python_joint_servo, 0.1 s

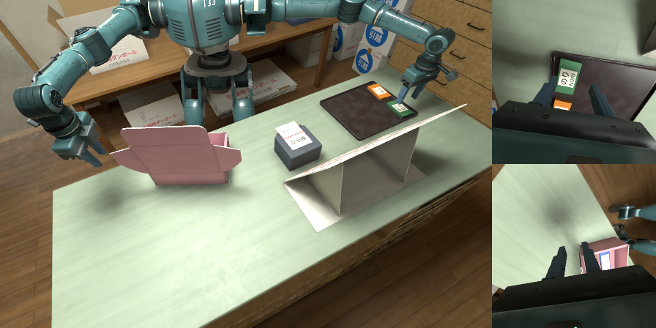R joints 95 8 -77 21 80 -105 -80, 630 -206 191, -11 0 -99, -99 -5 11, 30. L joints 68 91 -79 43 99 -83 -23, 253 772 80, 1 -1 -100, 42 -91 1, 60. Torso joints 350. Base. Camera 1029 248 695, -60 -8 -80, -5 100 -6
right.servo_j([1.650, 0.141, -1.344, 0.373, 1.401, -1.833, -1.390])
right.gripper.move(0.030)
left.servo_j([1.185, 1.580, -1.375, 0.748, 1.725, -1.447, -0.410])
left.gripper.move(0.060)
torso.move(0.350)
base.move(0.000, 0.000, 0.000)

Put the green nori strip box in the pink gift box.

right.servo_j([1.650, 0.143, -1.344, 0.376, 1.401, -1.834, -1.389])
left.servo_j([1.183, 1.559, -1.372, 0.696, 1.721, -1.444, -0.447])
